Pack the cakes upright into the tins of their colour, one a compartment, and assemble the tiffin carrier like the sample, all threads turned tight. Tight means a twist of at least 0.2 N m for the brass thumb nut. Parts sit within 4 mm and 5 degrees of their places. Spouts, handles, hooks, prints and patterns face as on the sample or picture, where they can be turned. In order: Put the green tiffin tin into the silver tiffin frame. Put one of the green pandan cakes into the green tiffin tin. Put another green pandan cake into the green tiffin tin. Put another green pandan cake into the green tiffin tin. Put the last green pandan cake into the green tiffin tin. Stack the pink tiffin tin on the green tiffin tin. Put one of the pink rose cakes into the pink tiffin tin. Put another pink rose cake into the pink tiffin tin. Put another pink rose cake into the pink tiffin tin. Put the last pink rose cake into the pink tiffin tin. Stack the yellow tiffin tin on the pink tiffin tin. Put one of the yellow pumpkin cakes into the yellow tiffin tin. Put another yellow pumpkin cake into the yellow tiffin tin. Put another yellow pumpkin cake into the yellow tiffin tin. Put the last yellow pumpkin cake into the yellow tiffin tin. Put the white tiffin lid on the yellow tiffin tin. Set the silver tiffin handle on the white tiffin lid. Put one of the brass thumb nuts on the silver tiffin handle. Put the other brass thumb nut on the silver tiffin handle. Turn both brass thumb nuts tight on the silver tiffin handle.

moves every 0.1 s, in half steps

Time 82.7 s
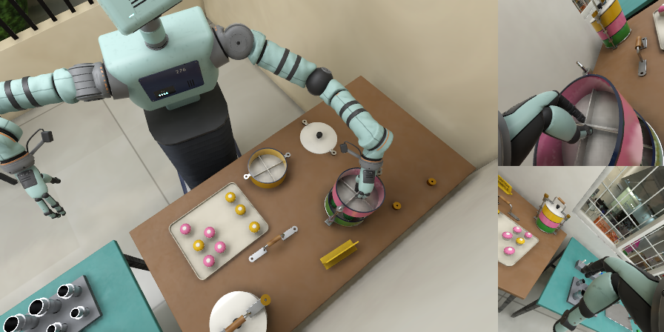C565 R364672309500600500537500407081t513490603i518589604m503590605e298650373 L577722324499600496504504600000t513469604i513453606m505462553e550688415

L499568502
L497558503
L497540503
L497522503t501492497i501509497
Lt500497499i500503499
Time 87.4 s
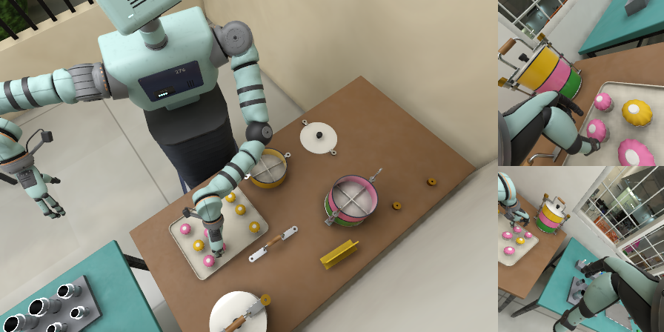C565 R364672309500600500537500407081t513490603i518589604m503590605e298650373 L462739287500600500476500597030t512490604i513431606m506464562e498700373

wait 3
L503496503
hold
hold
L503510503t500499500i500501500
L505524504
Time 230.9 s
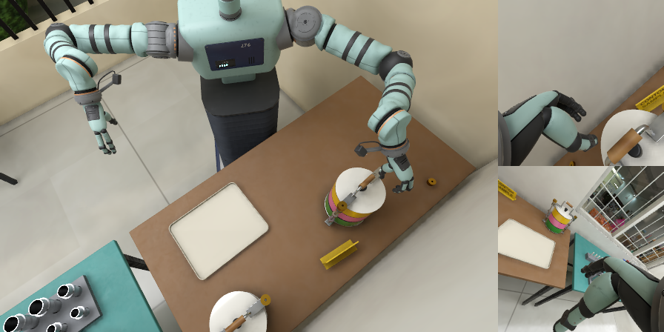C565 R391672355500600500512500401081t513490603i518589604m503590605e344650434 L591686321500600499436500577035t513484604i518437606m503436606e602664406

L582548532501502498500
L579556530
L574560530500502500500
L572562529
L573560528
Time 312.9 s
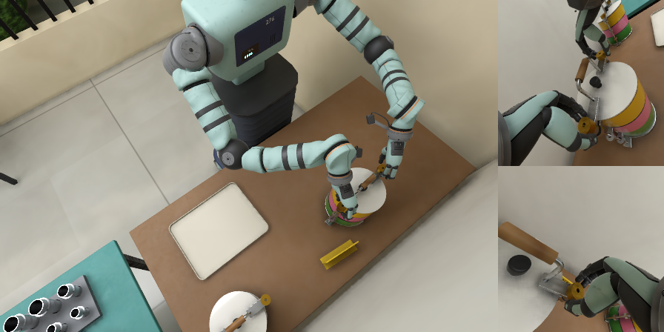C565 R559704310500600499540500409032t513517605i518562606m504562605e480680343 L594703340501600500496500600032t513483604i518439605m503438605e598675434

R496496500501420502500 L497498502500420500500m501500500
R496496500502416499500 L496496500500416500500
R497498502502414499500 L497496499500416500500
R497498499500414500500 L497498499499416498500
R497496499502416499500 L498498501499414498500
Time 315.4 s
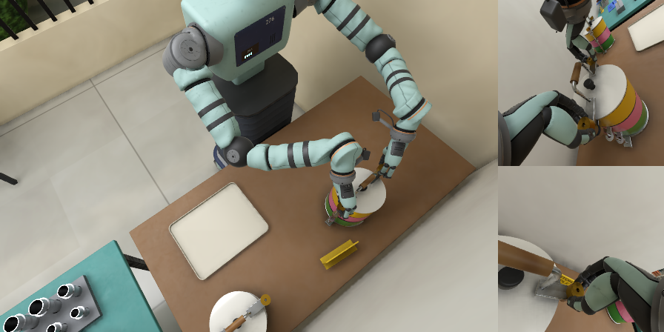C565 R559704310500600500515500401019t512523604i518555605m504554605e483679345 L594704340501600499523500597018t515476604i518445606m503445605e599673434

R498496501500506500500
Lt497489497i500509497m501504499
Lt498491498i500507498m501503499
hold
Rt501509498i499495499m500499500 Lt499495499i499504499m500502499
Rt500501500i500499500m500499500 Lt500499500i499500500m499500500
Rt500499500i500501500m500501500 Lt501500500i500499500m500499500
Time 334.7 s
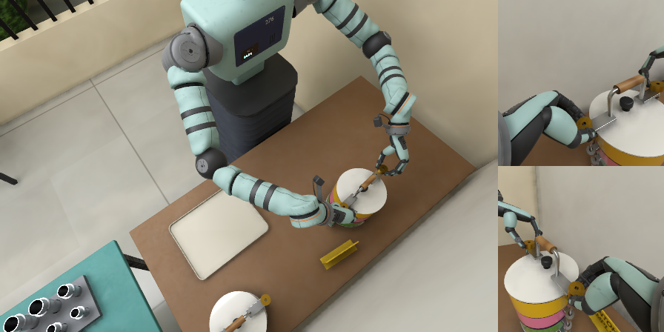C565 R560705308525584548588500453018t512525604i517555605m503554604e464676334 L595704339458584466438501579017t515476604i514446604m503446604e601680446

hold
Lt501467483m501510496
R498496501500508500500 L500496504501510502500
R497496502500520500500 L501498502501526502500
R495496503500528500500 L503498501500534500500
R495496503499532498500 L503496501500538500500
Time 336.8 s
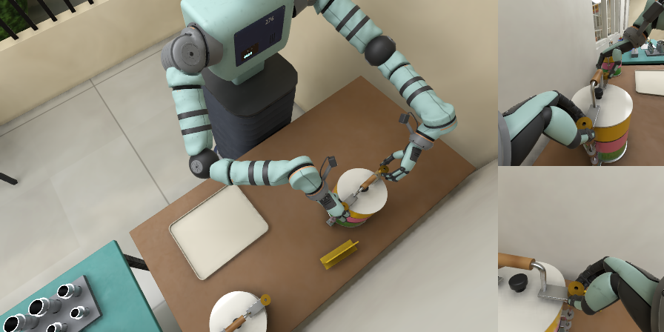C565 R560705309551584519535500406018t512524604i517555605m504554604e457685338 L595704339446584505510501599018t513476604i514446604m503445604e596669427

Lt498466483i503522490m501510497
L498498504
hold
Rt502519494i500488496m500495498 Lt498482494i502512497m501505499
Rt500499500i500499500m500499500 Lt501500500i499500500m501500500
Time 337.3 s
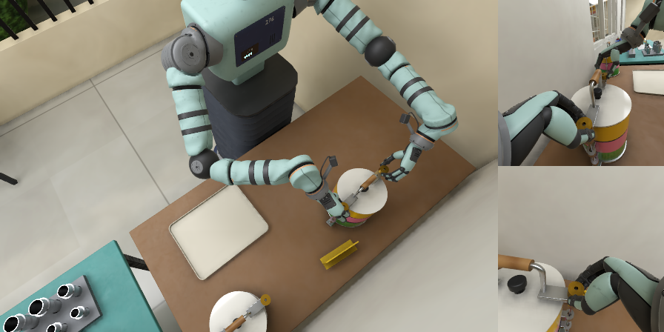C565 R560705309551584519534500406018t512524604i517555605m504554604e457685338 L595704339446584506511501599018t513476604i515446604m502445604e596669427

Ri500501500m500501500 Lt500501500i499499500m500499500
Rt500499500i500502500m500502500 Lt500501500i499499500m500498500
Rt500500499i500502500m500503500 Lt500501500i499498500m500498500
Rt500499499i500503500m500503500 Lt500502500i499498500m500497500
Rt500494499i500506500m500506500 Lt499508499i501493500m500494500
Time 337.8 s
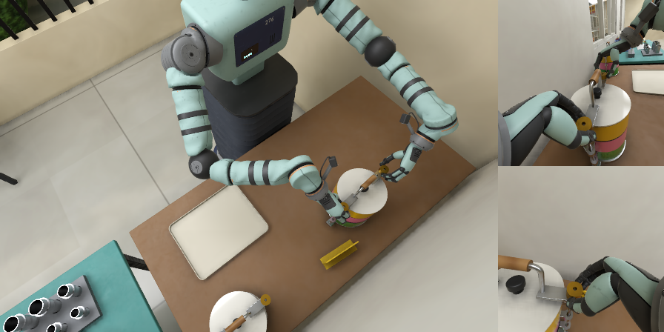C565 R559704309551584519534500406024t512521604i517558605m503557605e457685338 L595704339446584506512500599024t514479604i514443605m503442604e595669426

Rt500494500 Lt499506500i502491500m500496501
Rt501496501i500502501 Li504493500m501498501
Rt501499501 Lt500500501i503499501
R499496503500492500500 L499496503500492500500t500499500i502502500m501500500
R499496503500478500500t500501500i501500500m500501501 L500496504500478500500i501503500
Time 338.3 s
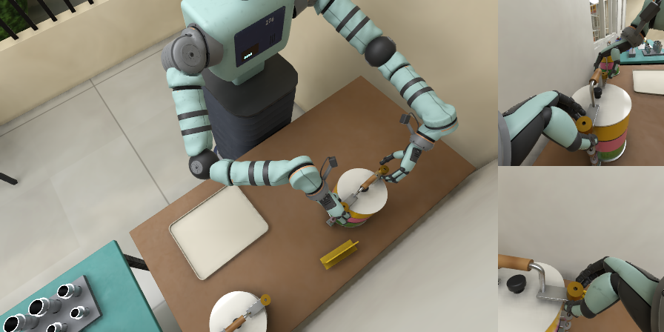C565 R559704309550584520537500407034t513515605i517562606m503562605e457684338 L595705339446584505510500600034t513484605i517436605m503438605e596669427

R501496502500468500500 L500496504500468500500
R501496502500464500500 L499496506500466500500
R500496500500464500500 L499496506500466500500
R499496498499466498500 L498498504498464501500
R501496497499466498500 L496498505498464501500
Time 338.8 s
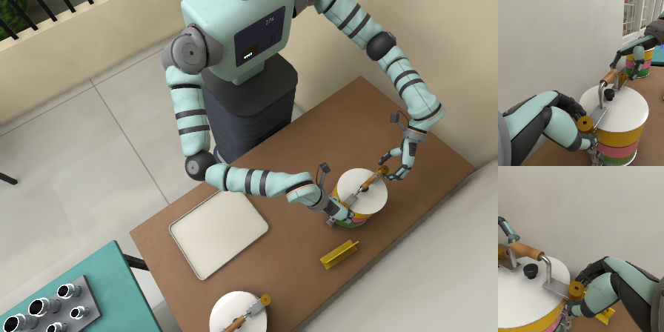C565 R560704309541584535565500424034t513516604i518562606m503563606e456679334 L596705339447584488477500597033t513483604i518438605m504438605e601675439

R500496500500464500500 L497496507500466500500
R500496500500464500500 L499496506500466500500
R500496500500466500500 L496498505500466500500
R501496502500466500500 L496498505500466500500
R501498502500464500500 L496496505500466500500
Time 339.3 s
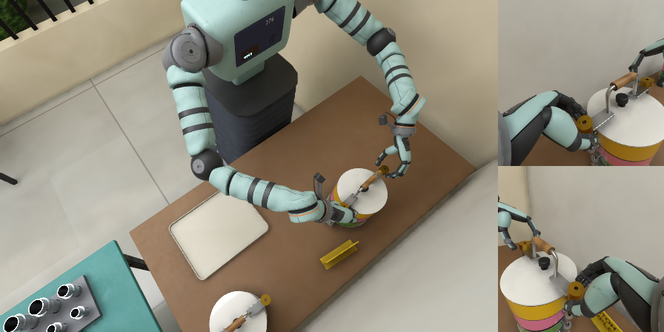C565 R560704309527584547586500449034t513516604i518562606m503563606e462675333 L596705339455584471446500584033t513483604i518438605m504438605e603677446

R500496500500464500500 L495498503500466500500
R500496500500466500500 L497498502498466501500
R501498502500466500500 L497496502498466501500
R501498502498464501500 L495496503500464500500
R500496504498472501500 L495496503500464500500
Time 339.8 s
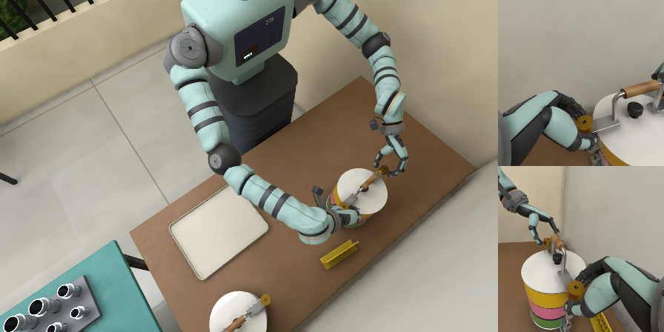C565 R560705308510584554598500482034t513516604i518562606m503563606e476668334 L595705339466584457421500562033t513483604i518438605m504438605e600682446

L498498504500466500500
L495498503500474500500
L494496502500488500500
R497496502500500500500
hold
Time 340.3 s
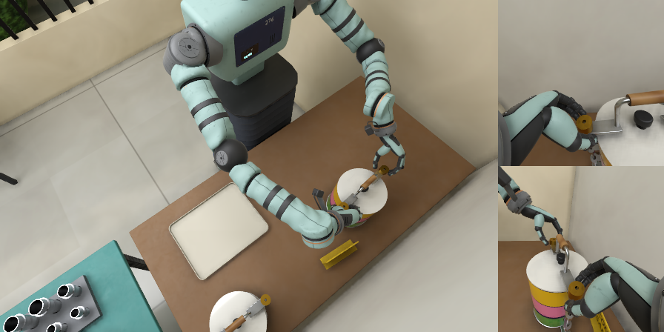C565 R560704308507584554599500487034t513516604i518562606m503563606e479666335 L595705339475584452411500546033t513483604i518438605m504438605e596685444

L501496502500500500500
hold
hold
R498498504i500499500m500499500 L501496502t500498500
R499498503t500503500i500496500m500496500 L503496501t500492499i500504500m500502500
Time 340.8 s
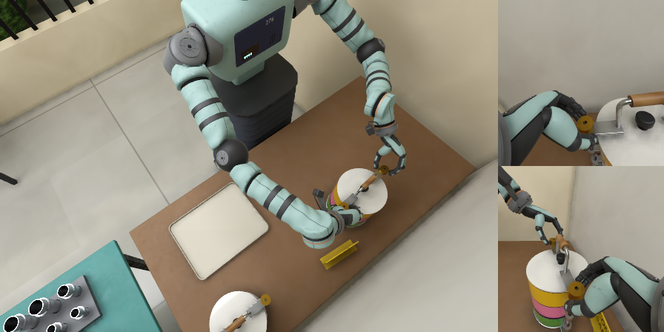C565 R560705308507584554599500487033t513516604i518562606m503562606e480666335 L596704339475584452411500546032t513483604i518438605m504438605e597685444

Rt500508500i500490500m500491500 Lt500496500m500504500
Rt500512500i500493500m500489500 L499498503t500492500i500509500m500510500
Ri500493499m500494499 L499498503t500497500i500504500m500502500
Rt500505499i499493498 Lt501484495i499508497m500502498
Rt502519493i499484494m500493496 Lt503472488i499515494m500505497
Rt504531485i499476490m501488494 Lt504467484i499519492m500508496
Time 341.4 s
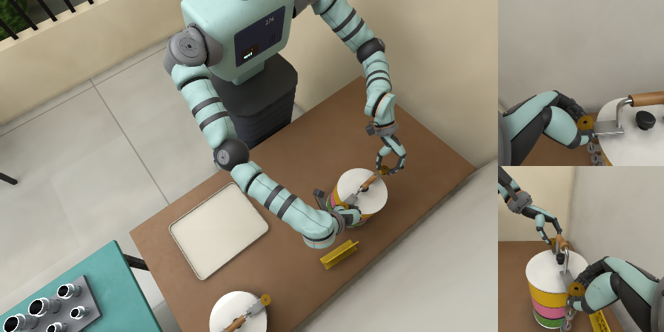C565 R560705309507584554599500487019t513523605i518555606m503555605e480666335 L596705339475584452411500546019t513475604i518444604m504444604e597685444

Rt504534483i499474489m501487494 Lt504467485i499521492m500510497
Rt504534483i499474489m501486495 Lt504468485i499522491
hold
Ri500474488 Lt504467484
Rm500486494
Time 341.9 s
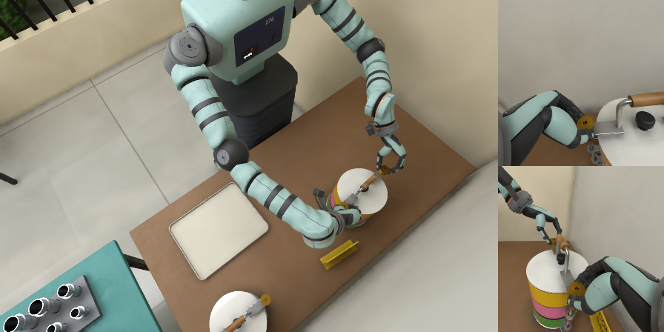C565 R560705309507584554599500487018t513524604i518554606m504555605e480666335 L596704339475584452411500546018t513476604i514444604m503446604e597684444

hold
hold
R497496499500504500500 L501498502500502500500e504490500
R496496500500514500500 L501498502500516500500
R496496500500526500500 L503498501500530500500
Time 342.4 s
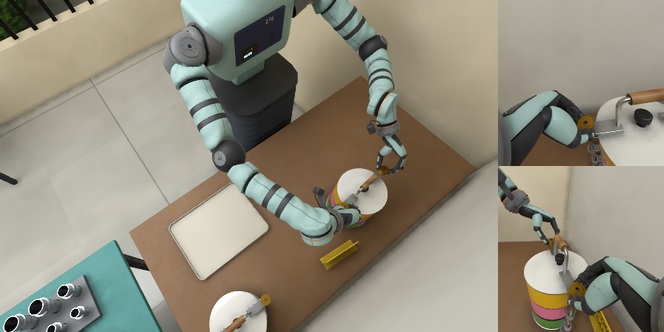C565 R560705309510584553598500480018t511524604i518554605m502555605e478667335 L596704339471584454416500554018t514476604i513445604m503446604e598683445

R493496500500532500500 L503498501500536500500
R494496502500532500500 L503496501500538500500t501467483i503522491m501507498
R496496500500532500500 L503496501500538500500
R496496500499532498500 L503496501500536500500
R494496502501520497500 L503496501501522502500t498467483i504523491
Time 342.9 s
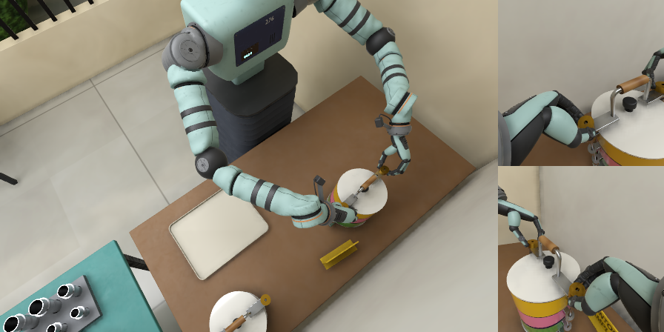C565 R560705309525584548589500454018t511524604i518554605m502555605e465674333 L596704339458584466438501578017t516475604i513445604m503447603e603677447

R496496500
R497496499500502500500 L499496503500502500500
Li500522491
R497496499500504500500 L499496503500504500500
R497496499500512500500 L498496501500516500500
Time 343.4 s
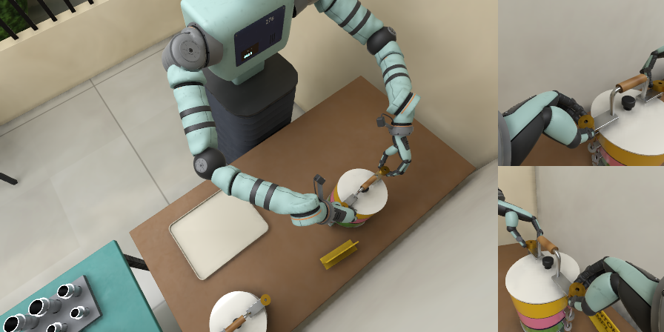C565 R560705309526584547587500451018t511523604i518553605m502554605e463674333 L596705339456584468441500581017t514474604i519444605m503446604e603676446

R496496500500522500500 L498496501500528500500
R495496503502528499500 L500496500500532500500
R497496502501526497500t507535483i499476489 L500496500500530500500t499469484
R497496502499516498500 L498496501498518501500
L497496502500508500500
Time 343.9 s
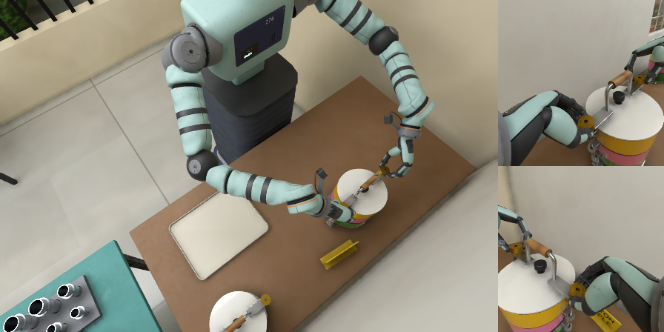C565 R560705309535584541577500436018t510524604i517554605m502555605e458676333 L596705339450584478460500592017t513474604i519444605m503446604e603674444

L498496504
hold
R497496499500504500500 L498496504498502501500
R496496500500512500500 L498496501498514501500
R497496502500520500500 L498496501500526500500
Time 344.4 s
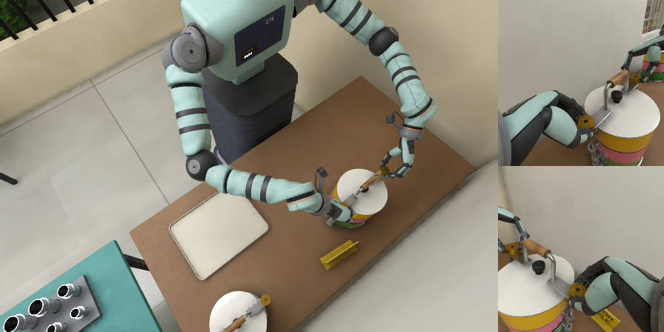C565 R560705309537584539573500431018t510524604i517554605m502555605e457676333 L596705339448584482467500594017t512474604i519443605m503446604e603673442

R497496502500526500500 L500496500500530500500
R496496500499524498500 L498496501499528498500
R496496500499514498500 L498496501499518498500
R498496501500506500500 Lt502470485i498524490m501509496
R498496501
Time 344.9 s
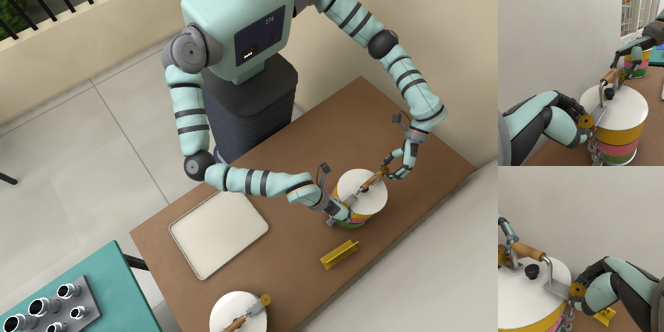C565 R560705309542584534562500422018t511523604i517553605m502554605e456678334 L597705339446584491483500599017t511474603i520443605m504445604e601672437

Rt508535483
Rt506527489i500481493m501490496 Lt501476490i496518494m500507498
Rt502510498i500493498m501496499 Lt500492498i498506499m500502500
Rt499500500i499501500m500501500 Lt500501500i500499500m500499500
Rt499499500i498502500m500501500 Li501499500m500499500
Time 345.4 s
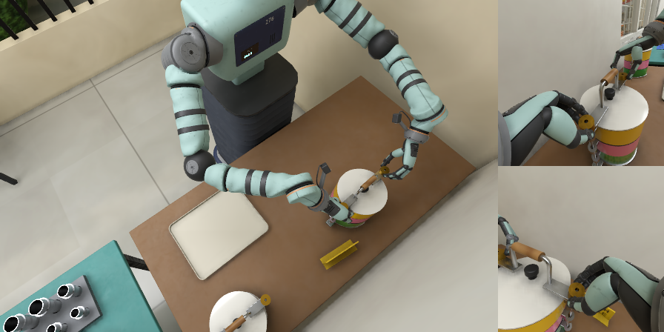C565 R560704309543584534562500422021t511521604i518555606m502556606e456678334 L597705339447584491483500599020t512476604i520442606m504444604e601672437

Rt500499500i499502500m500502500 Lt500501500i501498500m500498500
Rt500499500i499502500m500502500 Lt499501500i500498500m500498500
Rt501496499i500505499m500505499 Lt500507500i500495500m500494500
Rt501494499i500506499m500506499 Lt500508500i498495500m500492500
Rt501496500m501504500 Lt501506500i498498499m500495500
Li498501500m500499501
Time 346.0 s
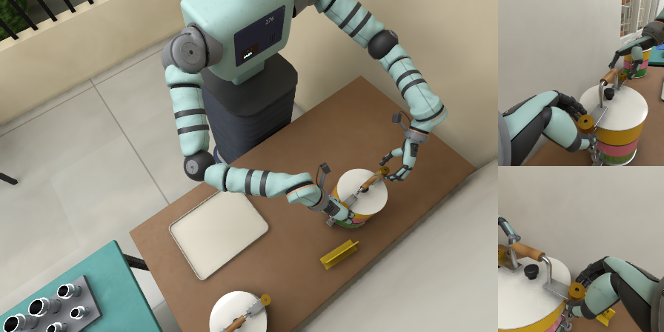C565 R560704309543584534562500422033t512516604i517562605m503562605e456678334 L596705339446584491483500599034t512483604i519436605m503436605e601672437

R499496503500498500500 L499496503500498500500
R498496501500486500500t501501500 L497496502500486500500i499501500
R497498499500474500500 L497498502500472500500m500501500
R499498498500468500500 L498498504500466500500
R500496500500468500500 L498496504500466500500
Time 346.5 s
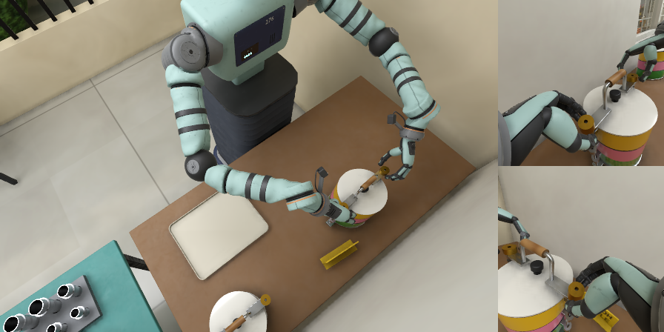C565 R560705308536584541575500434034t512516604i517563605m503562605e457676333 L596705338449584482466500594033t512484604i518438605m503437605e603673442

R500496500500468500500 L496496505500468500500
R500496500500468500500 L496498505500468500500
R501496502500468500500 L498498504500468500500
R501496502500468500500 L496496505500466500500
R501496502500468500500 L496496505498466501500
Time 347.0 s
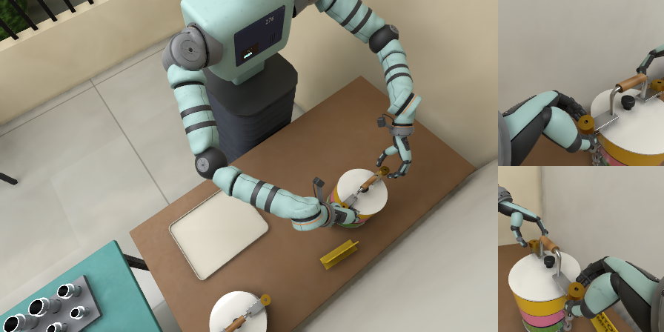C565 R560704308522584550592500460034t512516604i517563605m503562605e466672333 L596705339457584467438500578033t512484604i518438605m503437605e604674446

R500496500498468501500 L495496503498468501500
R500496500498468501500 L495496503500468500500
R499498503500470500500 L497498502500466500500
R500496504500482500500 L497498502500466500500
R498496504 L495496503500468500500
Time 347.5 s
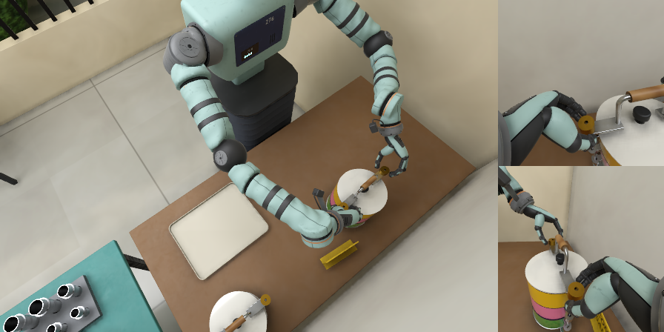C565 R560704308508584554599500486034t512516604i517563605m503562605e479666335 L596705339470584454416500555033t512484604i518438605m503437605e600680445

L495496503500480500500
hold
hold
hold
Rt500502501i500498501m500497500 Lt500498501i500502500m500503500
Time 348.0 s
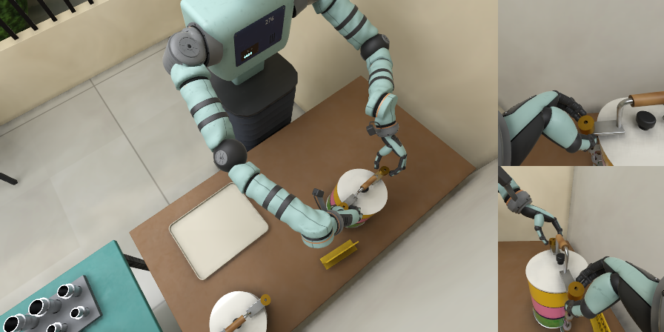C565 R560705308508584554599500486034t512516604i517563605m503562605e479666335 L596704339474584452412500547033t512484604i518438605m503438605e599681444

Rt500508501i500492501m500491500 L500496500t500493501i500508500m500509500
Rt500511500i500488500m500489500 Lt500489500i500511500m500512500
Rt500505499i500496499m500498499 Lt500496499i500502499m500502499
Rt502516495i500490497m500495498 Lt502484495i499508497m500504498
Rt503529488i500482493m501490495 Lt503471488i499517493m500508495
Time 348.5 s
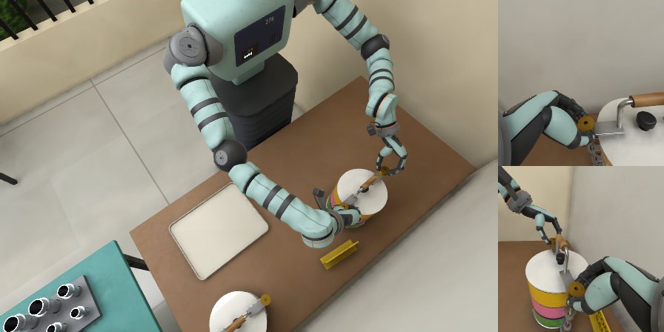C565 R560705308508584554599500485020t513523604i518556605m503556605e479666335 L596705338474584452412500547020t512477604i518445605m503445605e599681444

Rt504535483i499477490m501487494 L498496501t504465483i499522491m501511495
R498496504500502500500 L498496501500504500500t505467484
R497496502500514500500t504534483i500476490m500487495 L500496500500516500500t505467484i499522491m501511496e514484503
R497496502500524500500 L502496499500530500500
R495496503500528500500 L502496499500536500500
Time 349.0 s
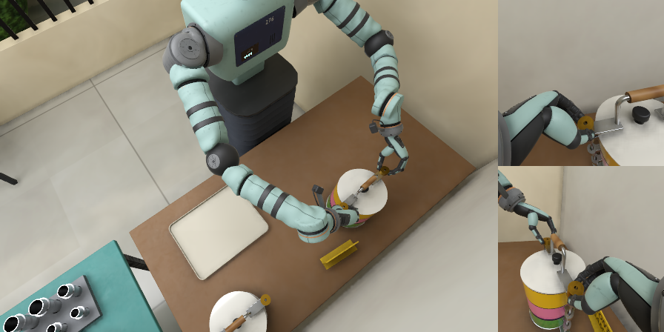C565 R560705308514584552596501473017t512525604i519555605m503553604e473669334 L596704338467584457420500561018t513476604i513445604m503447604e601678445

R496494505500530500500 L500498500500536500500
R499494506499530498500 L500498500500536500500
R499494506501528497500e466508495 L500496500500534500500t502466483m501508497
R499494506501518497500 L498496501498520501500
L498496501498508501500
